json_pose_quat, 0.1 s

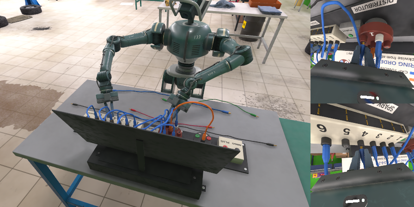R 680 -301 109, 59 35 -73, -51 86 0, 14. L 634 6 122, 62 -35 -70, 50 87 1, 14. Base. Camera 1279 110 779, -73 -20 -65, -27 96 1
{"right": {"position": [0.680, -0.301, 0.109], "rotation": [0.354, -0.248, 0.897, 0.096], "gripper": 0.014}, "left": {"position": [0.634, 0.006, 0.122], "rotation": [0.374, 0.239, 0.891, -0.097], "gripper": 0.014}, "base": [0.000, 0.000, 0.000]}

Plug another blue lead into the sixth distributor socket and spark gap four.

{"right": {"position": [0.680, -0.301, 0.102], "rotation": [0.348, -0.249, 0.899, 0.095], "gripper": 0.000}, "left": {"position": [0.634, 0.006, 0.116], "rotation": [0.366, 0.239, 0.894, -0.096], "gripper": 0.000}}
